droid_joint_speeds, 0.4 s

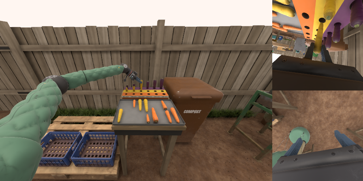R joints 35 126 -26 123 122 -85 13, 425 -606 293, 0 0 -100, 0 -100 0, 110. L joints 94 40 -92 76 -48 56 -55, 976 150 158, 16 -75 -64, 98 21 0, 25. Torso joints 507. Base. Head 12 27. Camera 148 17 495, 87 19 -46, 21 -98 0

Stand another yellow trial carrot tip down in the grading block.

[0.00, 0.00, 0.00, 0.00, 0.00, 0.00, 0.00, 0.00, -0.12, 0.00, 0.01, 0.00, -0.03, -0.07, -0.07, 0.82, -0.003, 0.000, 0.000, 0.000, 0.00, 0.00]
